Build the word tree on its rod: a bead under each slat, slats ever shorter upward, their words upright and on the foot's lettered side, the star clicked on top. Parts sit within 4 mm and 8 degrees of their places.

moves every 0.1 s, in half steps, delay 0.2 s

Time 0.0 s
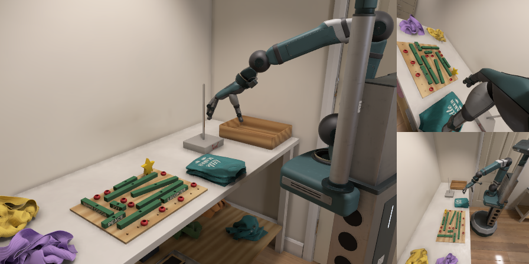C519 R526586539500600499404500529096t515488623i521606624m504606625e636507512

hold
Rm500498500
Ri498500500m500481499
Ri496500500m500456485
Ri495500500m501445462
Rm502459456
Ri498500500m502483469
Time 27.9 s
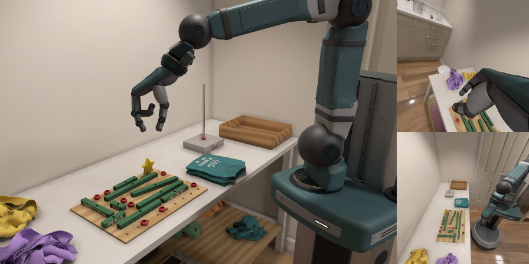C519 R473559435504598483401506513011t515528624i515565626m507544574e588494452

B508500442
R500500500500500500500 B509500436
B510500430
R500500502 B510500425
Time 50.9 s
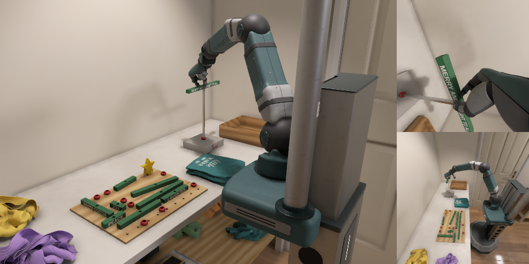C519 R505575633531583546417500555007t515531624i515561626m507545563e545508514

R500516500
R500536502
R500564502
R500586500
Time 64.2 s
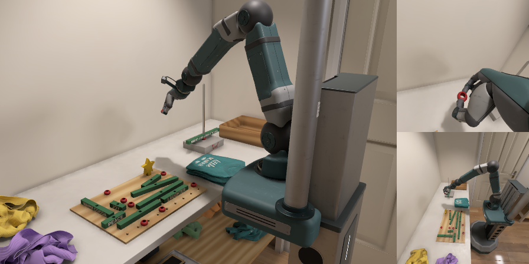C519 R467592579453588496491500600009t518530606i518563607m506545565e542499494

R569454588500520500500
R571458588500520500500
R571462588500520500500
R573466590500518498500
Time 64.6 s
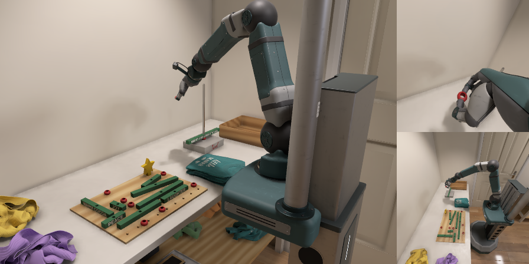C519 R482581599453588503507501600009t518530606i518563607m506545565e546500497

R572470592502518498500
R574474593502518500500
R572478592502518500500
R567482586500516500500
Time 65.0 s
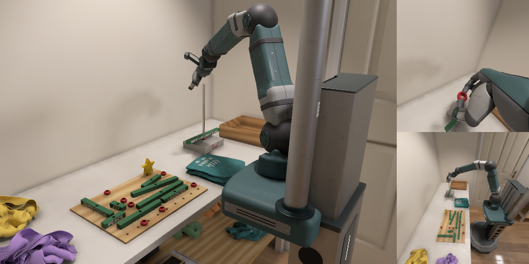C519 R495575615454588508518501598009t518530606i518563607m506545565e547502503

R560488577502514500500
R547494557502510500500
R531498536
R518500518
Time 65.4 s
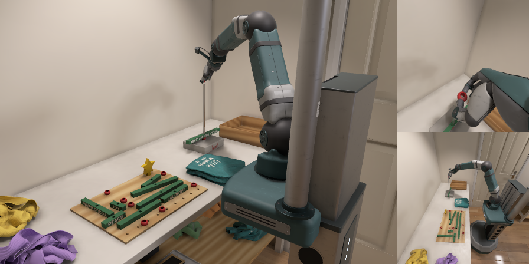C519 R508572632455588513529501596009t518530606i518563607m506545565e549506512

R509500507502502500500
R504500501
hold
hold
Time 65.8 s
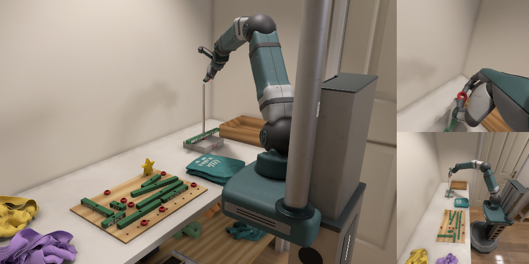C519 R511572636455588515531500595009t518530606i518563607m506545565e549508516

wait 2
R492500503500498500500
R483502504
R483504506500498500500
R487504504500498500500
R494506501
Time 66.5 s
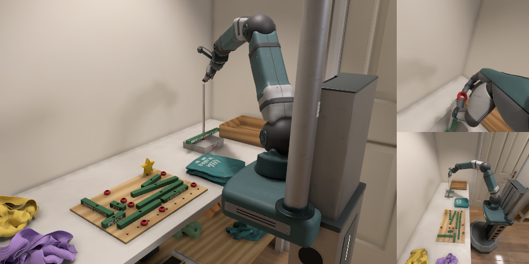C519 R509572636455588514530500595009t518530606i518563607m506545565e549509516

R498508500
R500512500
R500514500
R500516500
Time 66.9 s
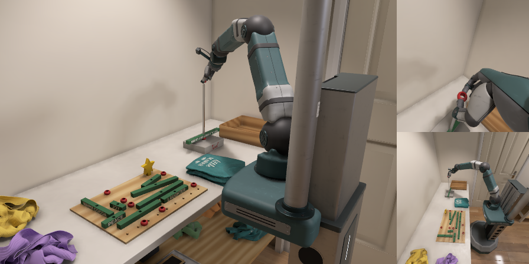C519 R508573637455588514529500596009t518530606i518563607m506545565e548510517

R500518500
R500530500
R500546500
R500572500
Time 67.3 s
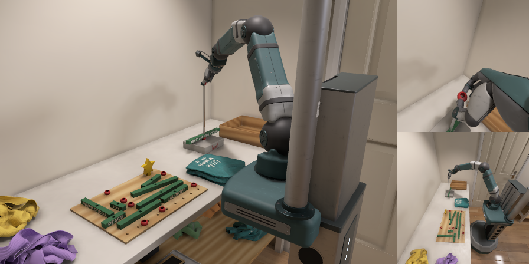C519 R508577637455588514529500596009t518530606i518563607m506545565e548510518

R500592500
R500606500
R500610500
R500612500
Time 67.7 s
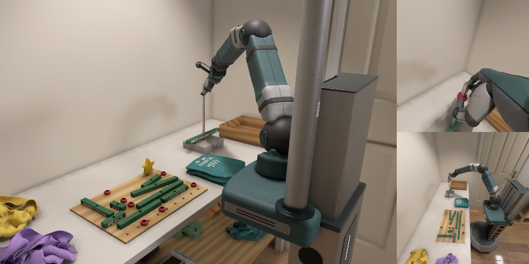C519 R508593637455588514529500596009t518530606i518563607m506545565e547514523

R500610500
R500608498
R500602500
R502590500
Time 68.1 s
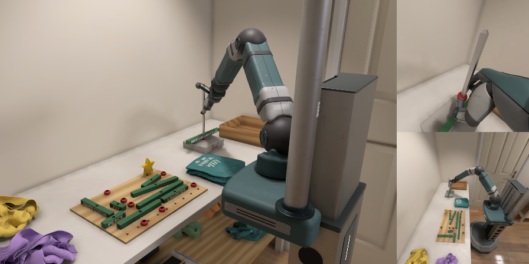C519 R508616637455588514529500596009t518530606i518563607m506545565e544523531

R502574500
R502554500
R500536500
R500518500
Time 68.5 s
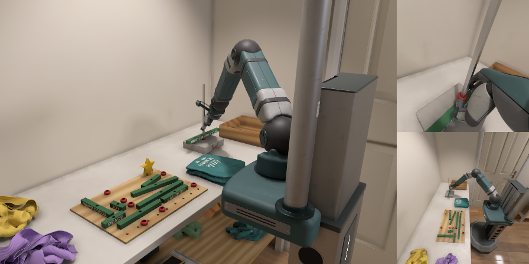C519 R508634637455588514529500596009t518530606i518563607m506545565e543531538

hold
R502500500t499502498i501496499m500500499
hold
hold
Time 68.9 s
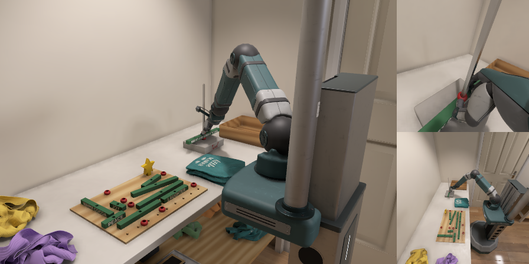C519 R508638637455588514529500596009t518530606i518563607m506545565e542532539

hold
Rt500501499i500498499
Rt501500500i500499500
Rt500498500i500502500
